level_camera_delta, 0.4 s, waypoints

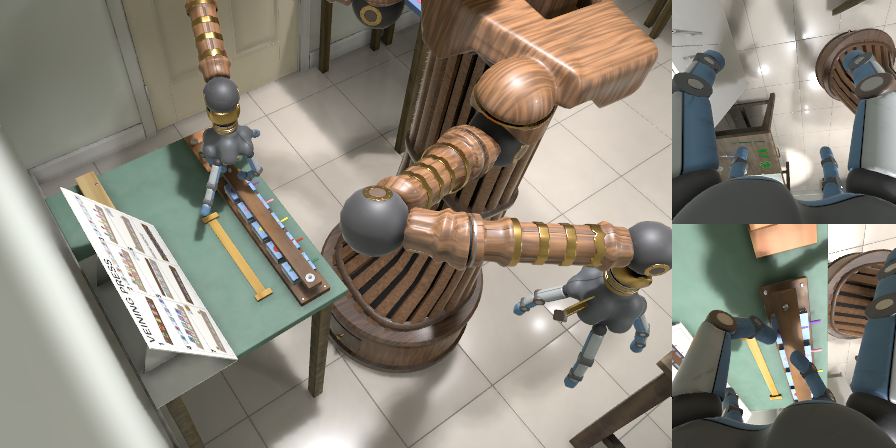R -203 1280 1013, 1 100 -1, 93 -1 -37, 33, tips 0 -26 163, 144 0 159, 0 26 163, -144 0 159. L 514 1038 484, 0 100 0, -95 0 32, 195, tips 0 110 179, 110 0 179, 0 -110 179, -110 0 179. Camera 1383, 5 83 56, 100 -6 0

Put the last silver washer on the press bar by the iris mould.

R413516617501530500501t500500500i502500498m500500500r498500498 L500500501
